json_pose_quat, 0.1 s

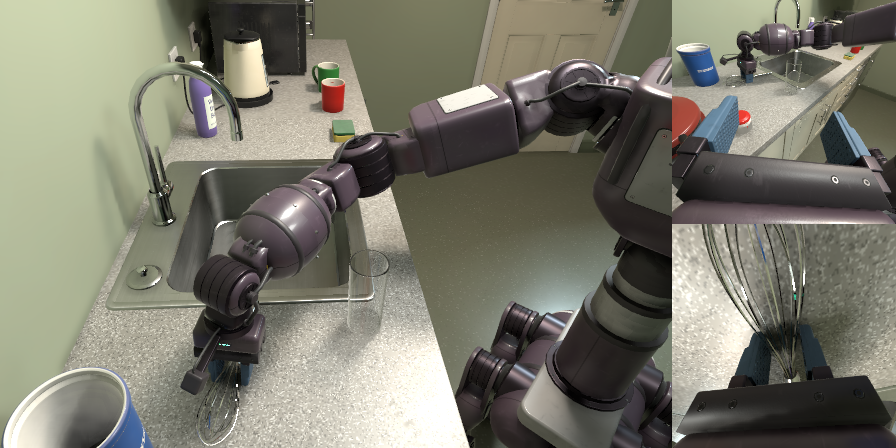R 714 -450 20, 11 1 -99, 59 -80 6, 36. L 565 64 246, -7 -100 -7, -99 8 -13, 94. Camera 921 -72 630, -60 -51 -62, -66 75 2
{"right": {"position": [0.714, -0.450, 0.020], "rotation": [0.011, 0.948, 0.313, 0.054], "gripper": 0.036}, "left": {"position": [0.565, 0.064, 0.246], "rotation": [0.468, 0.464, -0.565, 0.496], "gripper": 0.094}}

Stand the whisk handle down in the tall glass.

{"right": {"position": [0.714, -0.450, 0.024], "rotation": [0.014, 0.946, 0.317, 0.067], "gripper": 0.000}}
